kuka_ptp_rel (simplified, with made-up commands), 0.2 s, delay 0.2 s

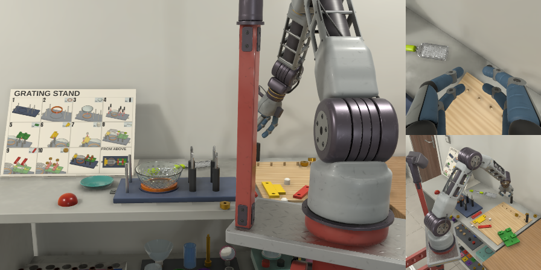R joints -25 35 102 45 25 14, 838 347 959, 22 44 -87, 89 -46 -1, 34, tips 19 -25 147, 18 25 146, -18 25 146, -18 -25 146. Torso joints 428. Base. Camera -582 -46 1281, 90 38 -22, 39 -92 0

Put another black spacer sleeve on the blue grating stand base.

PTP_REL {A1 0.29, A2 0.83, A3 -0.29, A4 2.80, A5 -0.95, A6 -2.15}
GRIP(34.1)
